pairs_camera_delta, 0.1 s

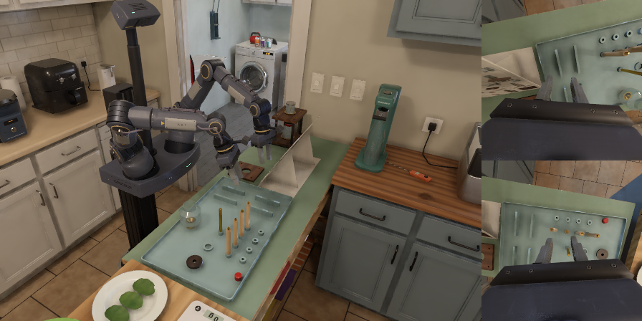R -9 67 1213, 34 85 40, -25 49 -83, 36. L 106 -6 1416, 13 92 38, -70 35 -62, 36. Base. Camera 1817, 2 -86 -51

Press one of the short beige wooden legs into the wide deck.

R: position x=-2 y=+1 z=-2 rotation rx=+0.1 ry=+0.0 rz=-0.1 | L: position x=-1 y=+1 z=-2 rotation rx=+0.2 ry=+0.0 rz=-0.1 | base forward=-1 left=-55 turn_left=+0.0
